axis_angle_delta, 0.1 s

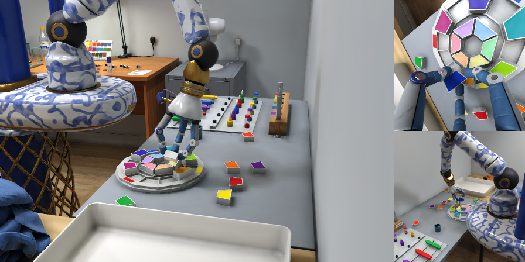R 426 -165 859, -25 -27 -93, 76 54 -36, 30, tips 0 -25 147, 16 9 145, -21 13 147. Base. Camera 716 -1038 1253, -24 91 -35, 97 25 -1

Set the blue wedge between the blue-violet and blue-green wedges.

position: -2.2 2.1 0.1; rotation: 0.30 0.30 0.90 25.4; gripper: 1.5; thumb: 0.0 0.5 -0.1; index: 0.0 0.0 0.0; middle: 0.5 -0.6 -0.2
base: 0.0 0.0 0.0
